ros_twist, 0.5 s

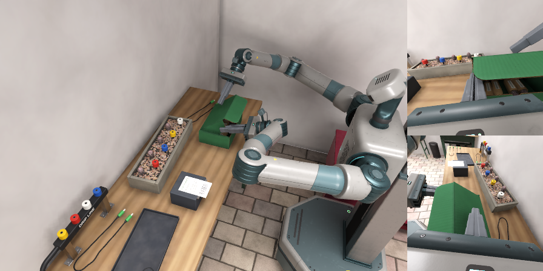R 721 -82 963, 21 73 -65, 96 -28 0, 0. L 665 50 907, 96 2 -27, 3 -100 4, 2. Base. Camera 383 1037 1769, 27 -70 -66, -94 -35 -1

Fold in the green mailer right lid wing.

right_twist: {linear: {x: -0.006, y: 0.005, z: -0.007}, angular: {x: 0.00, y: 0.00, z: 0.00}}
right_gripper: {position: 0.000}
left_twist: {linear: {x: 0.000, y: 0.000, z: 0.000}, angular: {x: 0.00, y: 0.00, z: 0.00}}
left_gripper: {position: 0.000}
cmd_vel: {linear: {x: 0.000, y: 0.000}, angular: {z: 0.000}}
